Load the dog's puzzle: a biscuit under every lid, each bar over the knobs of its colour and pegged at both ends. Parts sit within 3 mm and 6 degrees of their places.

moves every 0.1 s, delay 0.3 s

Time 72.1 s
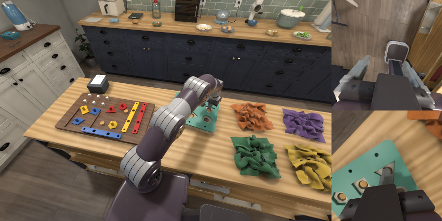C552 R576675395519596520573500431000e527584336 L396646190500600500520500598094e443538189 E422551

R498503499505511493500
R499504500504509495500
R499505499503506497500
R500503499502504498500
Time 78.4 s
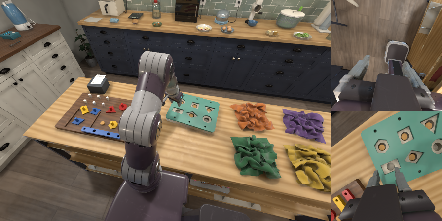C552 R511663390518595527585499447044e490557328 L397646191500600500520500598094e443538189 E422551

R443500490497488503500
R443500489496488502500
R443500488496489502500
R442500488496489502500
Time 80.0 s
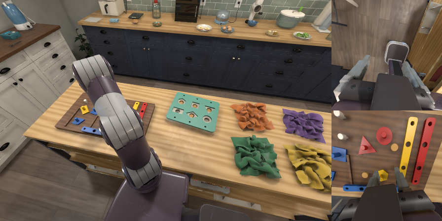C552 R419664371500599511599499511044e448561324 L397646191500600500520500598094e443538189 E422551

R477511492498495501500
R489509496
R496505498500499501500
hold
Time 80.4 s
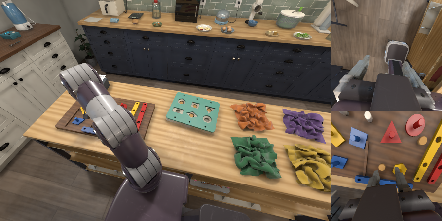C552 R402668365499600507597499523044e439567324 L397646191500600500520500598094e444538189 E422551

hold
R501499499
hold
hold
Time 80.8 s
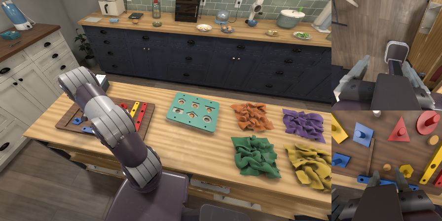C552 R400670365499600507597500524044e438568324 L397646191500600500520500598094e444538189 E422551

R502499499
hold
hold
hold
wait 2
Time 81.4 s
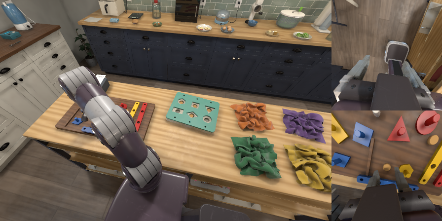C552 R400670365498600507597500524044e438568324 L397646191500600500520500598094e443538189 E422551

hold
R501503499
R501507499
R501514499
R500519499
R500520498
R501517499
R501512499
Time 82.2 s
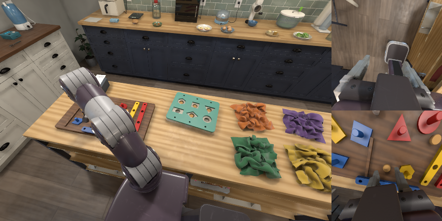C552 R400674365499600507597500524044e437571326 L397646191500600500520500598094e443538189 E422551

R501507499
hold
R501500499
hold
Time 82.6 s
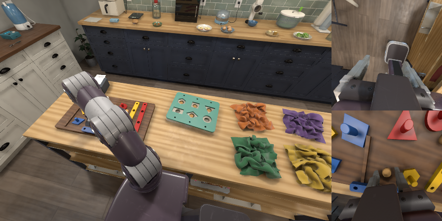C552 R400681365499600507597500524044e436575327 L397646191500600500520500598094e444538189 E422551

hold
R501499499500499500478
hold
hold
hold
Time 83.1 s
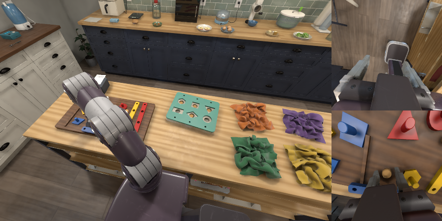C552 R400682364499600507597500525030e435575327 L397646191500600500520500598094e443538189 E422551

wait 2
R500493500
R501485500500501500500
R507474500500502500500
R516466500500503500500
R529466500500505500500
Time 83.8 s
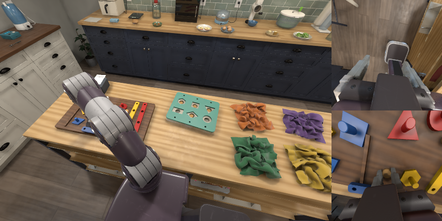C552 R400680365499600507597500525025e436573326 L397646191500600500520500598094e444538189 E422551

R542469501500508500500
R550477501500510500500
R554484502500511500500
R556490502500512499500
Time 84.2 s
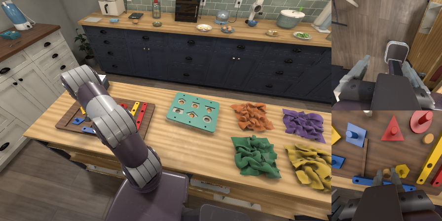C552 R408668365498600507598500519025e445562323 L397646191500600500520500598094e444538189 E422551

R557494502500512499500
R557497501500511499500
R557498501500511499500
R557498502500511499500
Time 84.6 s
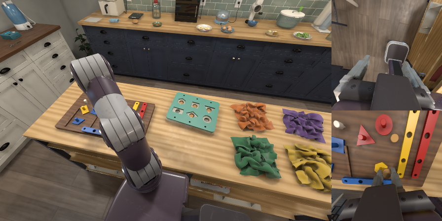C552 R430662366499600508600501503025e458555321 L397646191500600500520500598094e443538189 E422551

R557499502500512499500
R557500502499512499500
R557500502500512499500
R557500502500511499500
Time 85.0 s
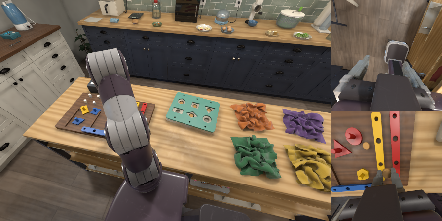C552 R453661367500600508599501488025e469551320 L397646191500600500520500598094e443538189 E422551

R557499501500511499500
R558499501500511499500
R558499502500512499500
R557500502500512499500
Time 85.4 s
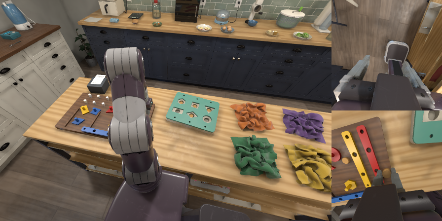C552 R476661369501600507596501472025e480551321 L397646191500600500520500598094e443538189 E422551

R557500502500512499500
R557499502500511499500
R557500501500511499500
R557500501500511498500
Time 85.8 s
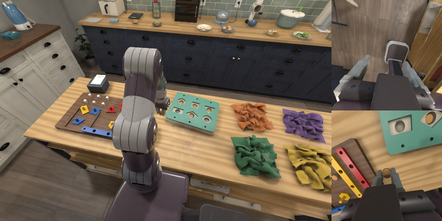C552 R499661370502600506590501456025e491552322 L397646191500600500520500598094e443538189 E422551

R557500501500512498500
R557500502500512499500
R556502501500511499500
R556504501500511499500
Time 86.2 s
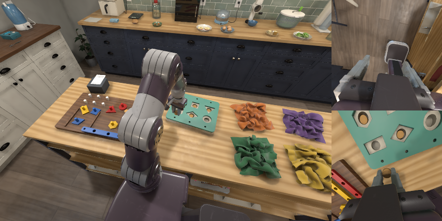C552 R522661371503600506582501443025e502555323 L397646191500600500520500598094e443538189 E422551

R556506501500512499500
R555510502500512499500
R552514501501510498500
R542520501501508498500
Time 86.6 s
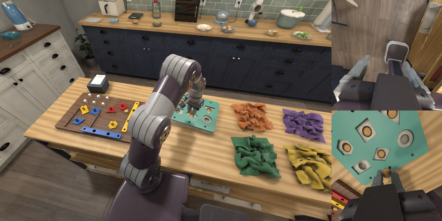C552 R545663372504600505571501430025e514562326 L397646191500600500520500598094e443538189 E422551

R530522500500506499500
R516519500500504499500
R507514500
hold
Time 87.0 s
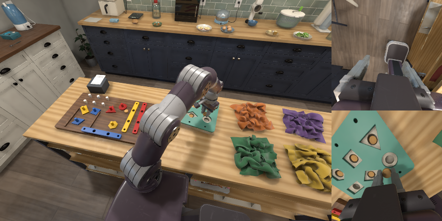C552 R564669373505600504561500421025e525573329 L396645191500600500520500598094e442538189 E422551

R499502499
hold
hold
hold
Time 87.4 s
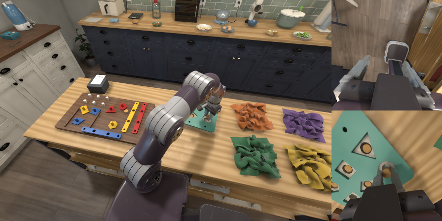C552 R567674373506600504559500420025e527576329 L397646190500600500520500598094e443538189 E422551

hold
hold
R498499499
hold
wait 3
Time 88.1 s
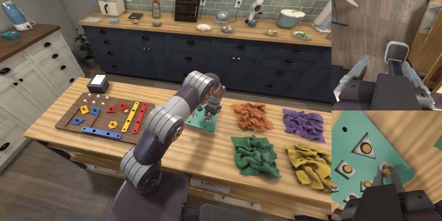C552 R567675373506600504559500420025e526576329 L397646191500600500520500598094e443538189 E422551

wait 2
R499501499
R498504499
R498508499
R499510499
R499508499
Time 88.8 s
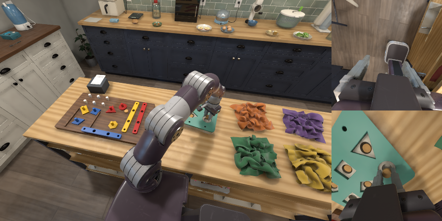C552 R567676373506600504559500420025e527576330 L397646191500600500520500598094e443538189 E422551

R499504499
hold
hold
hold
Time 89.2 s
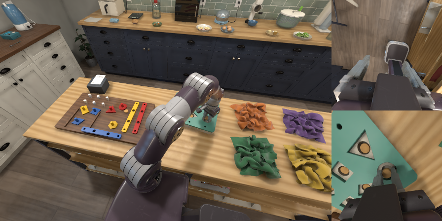C552 R566679373506600504559500420025e527578330 L396645190500600500520500598094e443538189 E422551

R499499500500500500519
hold
hold
hold
hold
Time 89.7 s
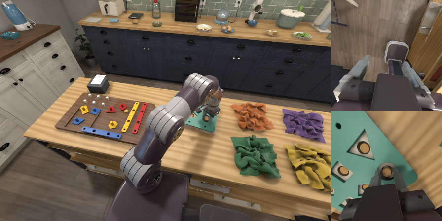C552 R566679373506600504559500419044e527578331 L397646191500600500520500598094e443538189 E422551

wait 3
R499493499
R497486499500499500500
R488477501500495500500
R478471502500491500500
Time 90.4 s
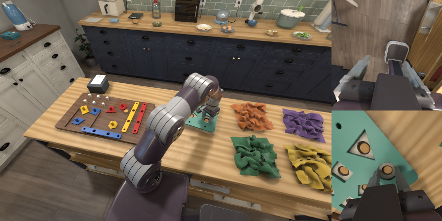C552 R566679373506600504559500420044e527578330 L396646190500600500520500598094e442538189 E422551

R467472503500486500500
R458477505500483500500
R454484505500481501500
R454489505499481501500
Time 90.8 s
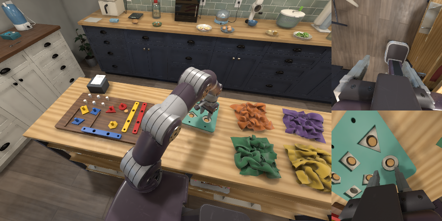C552 R558669374506600505569500427044e521569328 L396646191500600500520500598094e442538189 E422551

R454492505499481501500
R454494505500481500500
R453497505500480501500
R453498505500480501500
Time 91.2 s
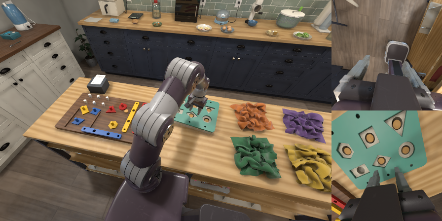C552 R540664376504600506585500448044e511562328 L397646191500600500520500598094e443538189 E422551

R454499505500481501500
R454499505500481501500
R454499505500481501500
R454499505500480500500
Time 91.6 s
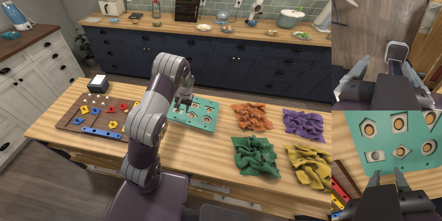C552 R521663379502600507596500473044e501558328 L397646191500600500520500598094e443538189 E422551

R454499505500481500500
R454499505500481501500
R454500505500481501500
R455500505500481501500
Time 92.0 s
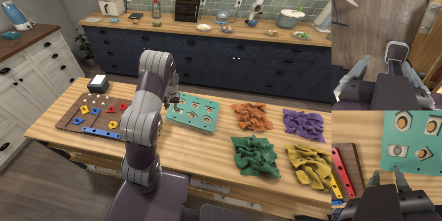C552 R503663381501600507600499500044e492557329 L397646191500600500520500598094e443538189 E422551

R454500504500480501500
R454499504500480501500
R454499505500481500500
R454500505500481500500
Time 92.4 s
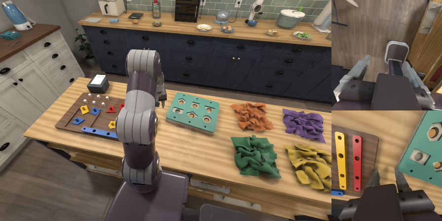C552 R484663383498600507596500527044e483557330 L397646191500600500520500598094e443538189 E422551

R455500505500481501500
R455501505500481501500
R455501505500481501500
R454502504500481501500
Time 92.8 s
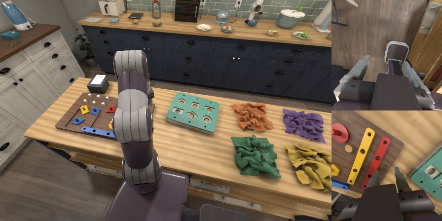C552 R465663385497600506585500552044e475558332 L397646191500600500520500598094e443538189 E422551

R455504505500481501500
R456505505500481501500
R462508504500483500500
R469510502501487500500
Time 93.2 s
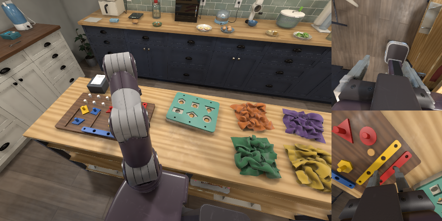C552 R447664387495600504568500573044e465562335 L397646191500600500520500598094e443538189 E422551

R480510502501491501500
R490508501
R497504500500498501500
R499501499
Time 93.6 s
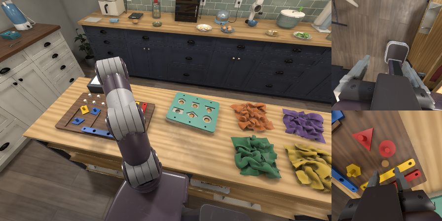C552 R434668389495600503553500585044e458568337 L397646191500600500520500598094e443538189 E422551

hold
hold
hold
hold
R502498498
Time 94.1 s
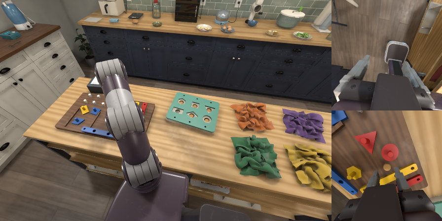C552 R432670389494600503551501586044e458569338 L397646191500600500520500598094e443538189 E422551

R503498498
hold
hold
hold
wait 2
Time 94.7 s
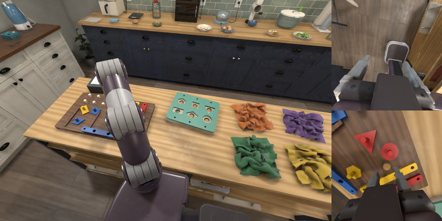C552 R433670389494600503551501586044e458569338 L397646191500600500520500598094e443538189 E422551

hold
R500503499
R500508499
R500514499
R500519499501500500500
R500520499
R500518498
R500512499
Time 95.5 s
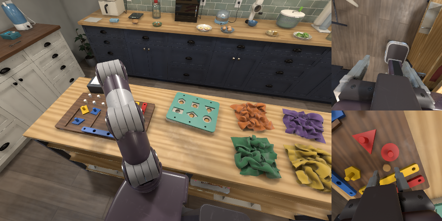C552 R433674389494600503551501586044e457572340 L397646191500600500520500598094e443538189 E422551

R500507499
hold
hold
R501499499
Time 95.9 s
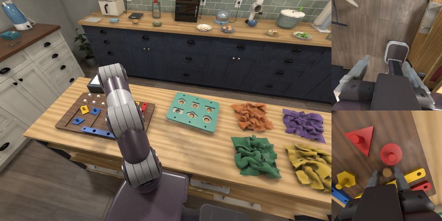C552 R432681389494600504551500586044e456576341 L397646191500600500520500598094e443538189 E422551

R501499499
R501499499500500500478
hold
hold
hold
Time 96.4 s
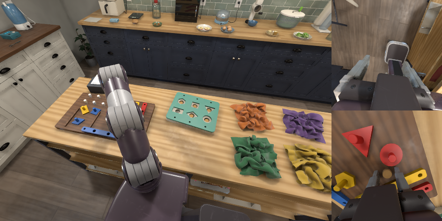C552 R433682389494600504551500586043e456576341 L397646191500600500520500598094e443538189 E422551

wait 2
R500492499
R502485499
R507474499500502500500
R516466499500505500500
R530464499500509500500
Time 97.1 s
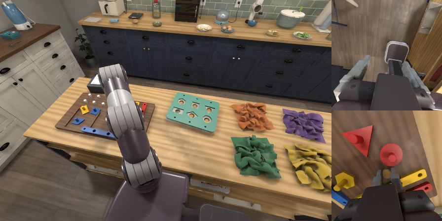C552 R432680389494600504551500586025e456574340 L397646190500600500520500598094e443538189 E422551

R542469500500513500500
R551477500500515500500
R554485500499516499500
R557490501499517499500
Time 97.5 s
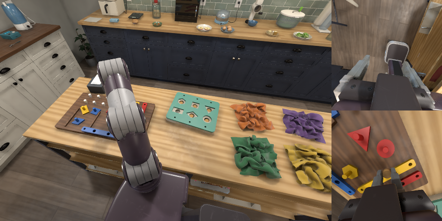C552 R441667389494600505559500581025e464564336 L397646191500600500520500598094e443538189 E422551

R557494501500517499500
R557497500500517499500
R557498500500517499500
R557500500500517499500
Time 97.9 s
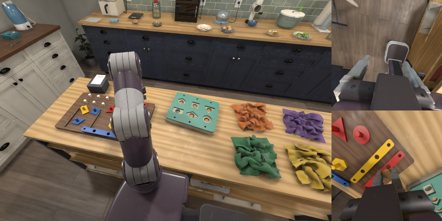C552 R463662390495600505576500565025e476560334 L397646191500600500520500598094e443538189 E422551

R558501500500517499500
R556503500500517499500
R556506500500517499500
R556510501501516499500
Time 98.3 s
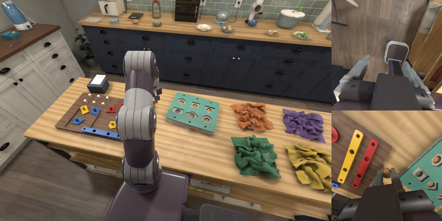C552 R486661390496600506589500545025e487560334 L397646191500600500520500598094e443538189 E422551

R553515501501515499500
R543519500500513499500
R530522499500509499500
R517520499500505499500
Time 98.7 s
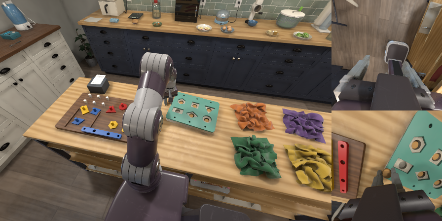C552 R509665391498600507597500523025e498564336 L397646191500600500520500598094e443538189 E422551

R507514499
R502507499501501500500
hold
hold
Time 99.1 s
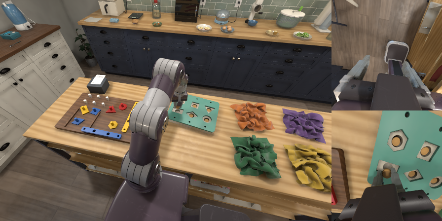C552 R520673391499600506599500512025e503570339 L397646190500600500520500598094e443538189 E422551

hold
hold
hold
R498500500
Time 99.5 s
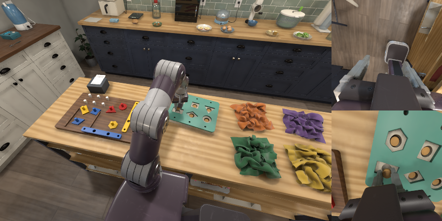C552 R520674391499600507599500511025e503570339 L397646190500600500520500598094e443538189 E422551

hold
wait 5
R500501499
R500504498
R500508497
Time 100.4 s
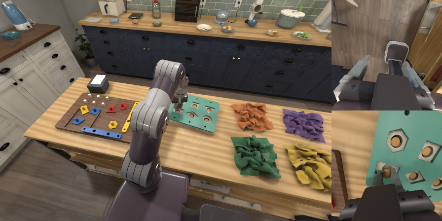C552 R520675391499600507599500512025e503571339 L397646190500600500520500598094e443538189 E422551

R500510497
R500508498
R499505499
hold
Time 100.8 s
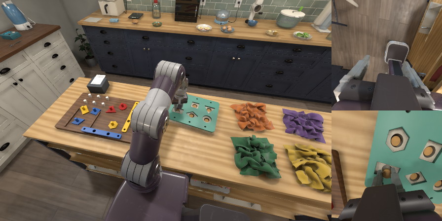C552 R520678391499600507599500511025e504572340 L397646190500600500520500598094e443538189 E422551

hold
hold
R500499499500500500519
hold
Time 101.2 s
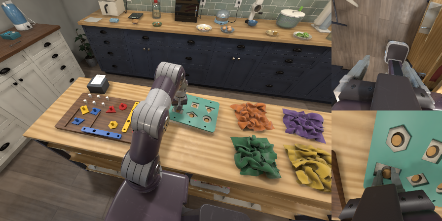C552 R520679391499600507599500511025e504573340 L397646190500600500520500598094e443538189 E422551

hold
hold
hold
hold
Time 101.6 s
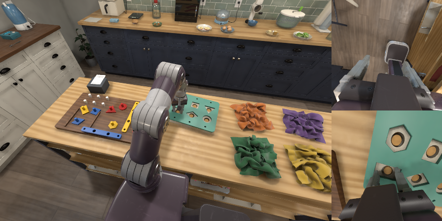C552 R520679391499600507599500511044e504573340 L397646190500600500520500598094e443538189 E422551

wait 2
R500495500501500500460
R500491500502499500460
R500489500505498500473
R499490500509496501500
R498490501512494502500
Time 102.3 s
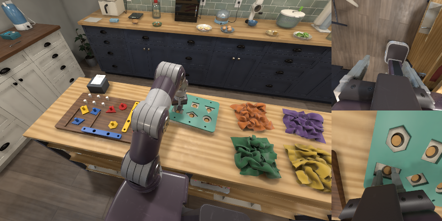C552 R520678391499600509599500512000e504572339 L397646190500600500520500598094e443538189 E422551

R498491501514493503500
R499495499515493504500
R500499498515494503500
R501502498512495502500
